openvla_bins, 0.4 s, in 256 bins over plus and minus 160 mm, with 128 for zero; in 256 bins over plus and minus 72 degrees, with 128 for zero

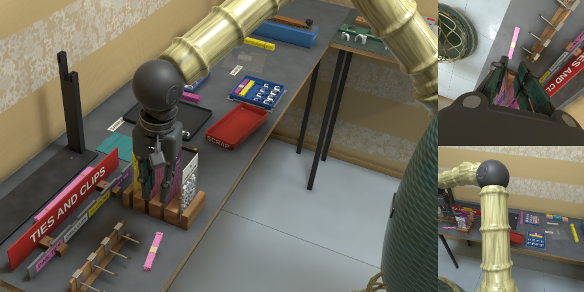R -120 79 1019, -8 79 61, -98 -19 11, 22. Base. Camera 841, 8 -79 -60

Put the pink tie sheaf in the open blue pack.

125 164 155 128 128 127 51 128 128 128
